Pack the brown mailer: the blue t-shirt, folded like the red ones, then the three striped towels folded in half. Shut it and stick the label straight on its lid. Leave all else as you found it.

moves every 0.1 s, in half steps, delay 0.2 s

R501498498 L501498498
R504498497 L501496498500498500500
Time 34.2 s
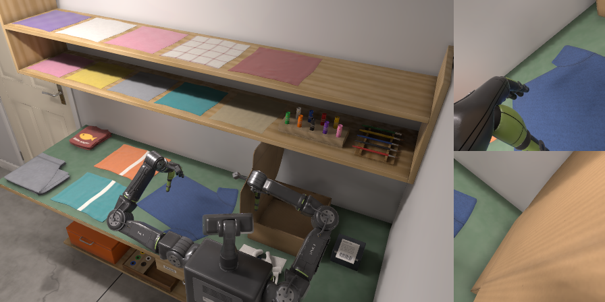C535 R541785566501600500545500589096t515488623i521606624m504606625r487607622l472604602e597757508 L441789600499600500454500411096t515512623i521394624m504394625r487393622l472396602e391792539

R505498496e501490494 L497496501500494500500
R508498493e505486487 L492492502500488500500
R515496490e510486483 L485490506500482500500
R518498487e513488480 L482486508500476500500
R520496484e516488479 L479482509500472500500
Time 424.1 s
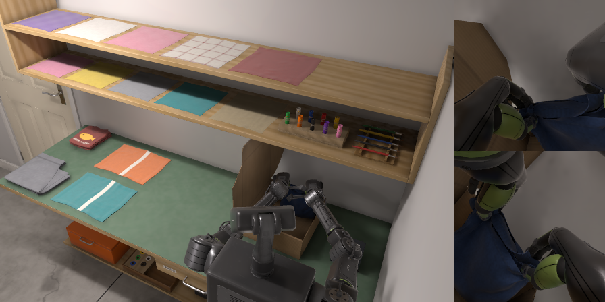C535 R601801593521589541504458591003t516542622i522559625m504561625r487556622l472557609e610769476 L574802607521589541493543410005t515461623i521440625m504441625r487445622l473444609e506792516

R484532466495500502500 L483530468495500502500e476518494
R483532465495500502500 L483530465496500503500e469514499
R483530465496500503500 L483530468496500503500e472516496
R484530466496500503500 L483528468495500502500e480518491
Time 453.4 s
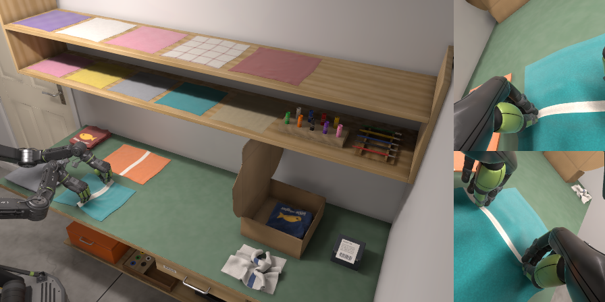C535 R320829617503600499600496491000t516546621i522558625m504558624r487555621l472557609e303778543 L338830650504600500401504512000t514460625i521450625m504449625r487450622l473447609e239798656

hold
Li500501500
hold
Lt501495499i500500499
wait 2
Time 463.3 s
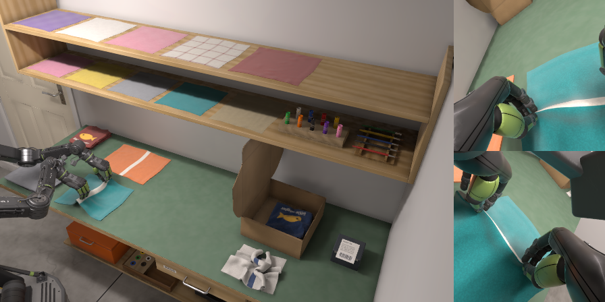C535 R320821617508600499599492493000t516546621i522558625m504558624r487555621l472557609e305773543 L338825650506600499401506512000t517457622i522443625m504446624r488448622l473447610e238797658

R499472497501498494500e507478504 L497464498499500493500
R499474497 L498466499499500493500
R498480499499500497500 L498474499
R498488499 L497484496
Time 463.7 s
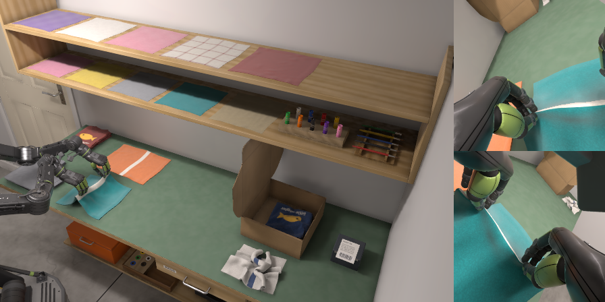C535 R320816617513599499599487494000t516546621i522558625m504558624r487555621l472557609e307769543 L337817650512599499401512512000t517457622i522443625m504446624r488449622l473447610e237796659

L497492496
hold
hold
hold
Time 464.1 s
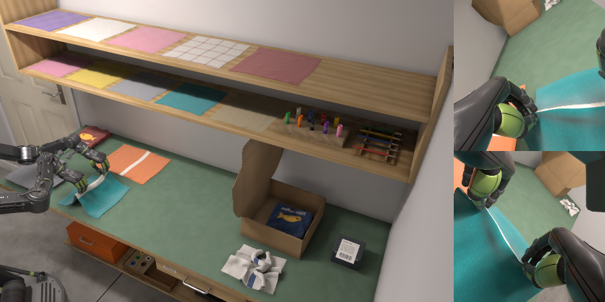C535 R320814617514599499599486494000t516546621i522558625m504558624r487555621l472557609e307768544 L337814650513599499402513512000t517457622i522443625m504446624r488449622l473447610e237796660

hold
L499496497501500498500
hold
R497494496 L498492499
R497490496 L498486499
R499480497 L499474497
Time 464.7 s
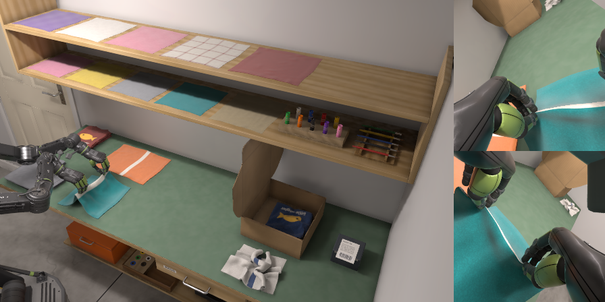C535 R320813617514599499599486494000t516546621i522558625m504558624r487555621l472557609e307768544 L337814650514599499402514512000t517457622i522443625m504446624r488449622l473447610e237796660

R499468497e507472504 L499466497
R499458497e511460501 L499458497
R499454497501498498500e510458503 L497454496
R502452497499494497500e511458497 L494450499499496497500
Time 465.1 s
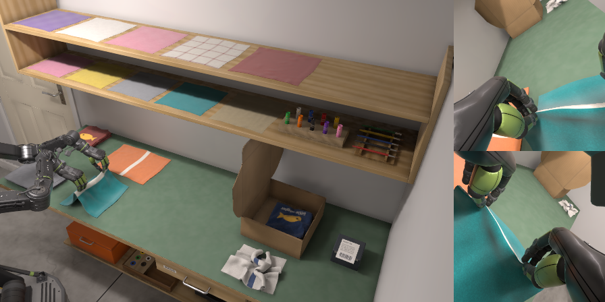C535 R320808617514599499599486494000t516546621i522558625m504558624r487555621l472557609e308763544 L337808650514599499402514512000t517457622i522443625m504446624r488449622l473447610e238794661

R506452494498488495500e514450492 L490452501498488495500
R508454490498484492500e514452487 L487454502498484492500
R508454490499484490500 L486454501499482490500
R509456491499484490500 L486456501499482490500
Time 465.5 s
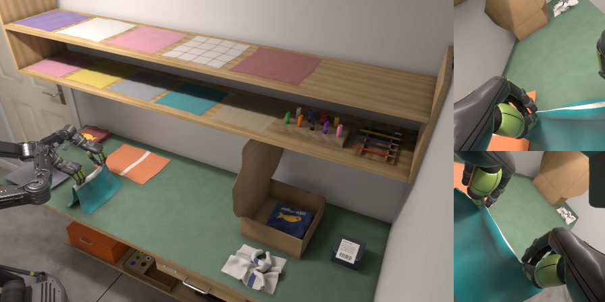C535 R321798617518598499598482502000t516546621i522558625m504558624r487555621l472557609e311753542 L336798651518598499402518505000t517457622i522443625m504446624r488449622l473447610e239792662

R509456491499482490500 L486456501499482490500
R511456492499482490500t501510496 L486458501499482490500
R510458494500484491500 L485458498498482492500
R508460493500484491500 L485458498498482492500
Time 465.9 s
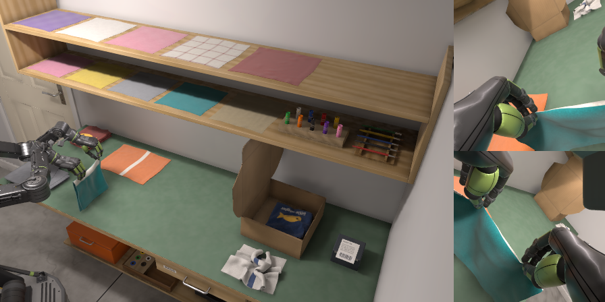C535 R324789615525597501596475515000t516546621i522558625m504558624r487555621l472557609e314747538 L333789652526597501404525491000t516457622i522443625m504446624r488449622l473447610e237792663

R509460491499482490500l500499500 L485458498499482490500
R511460492499482490500m500497499e507472479 L486460497499482490500
R510460494499484490500e506470476 L486462497499482490500e506498497
R510462494499484490500 L486462497499482490500
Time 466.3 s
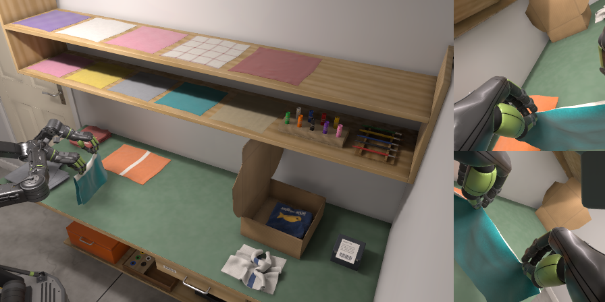C535 R326780614532595504591468527000t516546621i522558625m504558624r487555621l472556609e316742533 L331780652532595503408532478000t516457622i522443625m504446624r488449622l473447610e238792662

R508468493498482492500t501510496r500499500 L485466494498482492500
R510460494499482490500 L485460494499482490500
R511464492499482490500 L485464494499482493500
R510466494500482491500 L485466494499482493500
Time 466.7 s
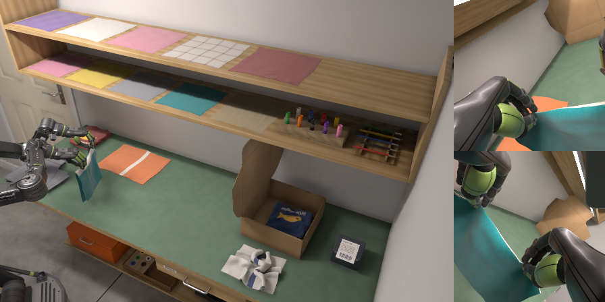C535 R329772614538592507584462539000t516547621i522558625m504558624r487554621l472556609e317737527 L328773651539592507415538465000t516457622i522443625m504446624r488449622l473447610e240792661

R510466494500484491500e505496475 L486466492499484490500
R509468496499484490500 L484468491499484490500
R509470496499482490500t501511495 L484468491498482492500
R511468497499482490500 L487468490499482490500
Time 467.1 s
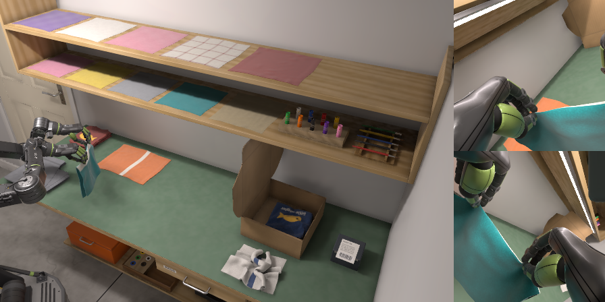C535 R332766614544589512575457550000t516547621i522558625m504557624r487554621l472556609e318735522 L325766650544589511423544454000t516457622i522443625m504446624r488449622l473447610e243791660

R512470495499484490500 L487470490499482490500
R509472496499484493500 L487472490498484492500
R506476497499486493500 L489476491499486493500
R505484496498490495500 L490482492500488496500
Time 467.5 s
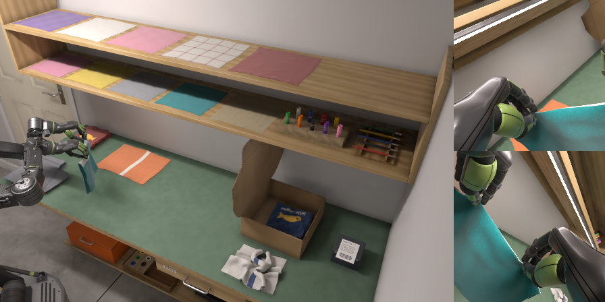C535 R334759614548586517565452559000t516547621i522558625m504557624r487554621l472556609e318732516 L323759649548586516433548444000t516457622i522443625m504445624r488449622l473447610e247790658

R502490497500494496500 L494488494499492497500
R501494498 L497492496
hold
R498496499500500500500
